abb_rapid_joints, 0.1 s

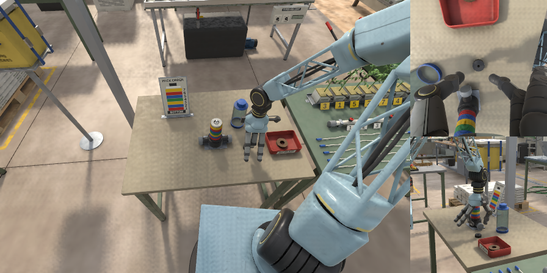R joints 37 32 47 131 -43 35 -139, 537 28 94, -1 0 -100, -100 -3 1, 53, tips 0 -44 176, 30 119 162, 0 33 178, -30 124 158. Torso joints 487. Camera 12 208 828, 58 4 -82, 7 -100 0
MoveAbsJ [36.9,32.2,47.2,130.5,-43.1,34.5,-138.6], vmax, fine, tool0;
g_MoveTo 53.3;
Set_thumb [0.0,-43.5,175.8];
Set_index [30.3,118.9,162.0];
Set_middle [0.0,33.1,177.8];
Set_ring [-30.3,123.7,157.9];
Set_torso [486.8];

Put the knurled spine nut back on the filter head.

MoveAbsJ [35.8,33.2,45.7,130.7,-44.9,33.4,-137.7], vmax, fine, tool0;
g_MoveTo 50.8;
Set_thumb [0.0,-38.5,175.8];
Set_index [30.3,124.3,156.7];
Set_middle [0.0,34.5,178.1];
Set_ring [-30.3,124.5,156.3];
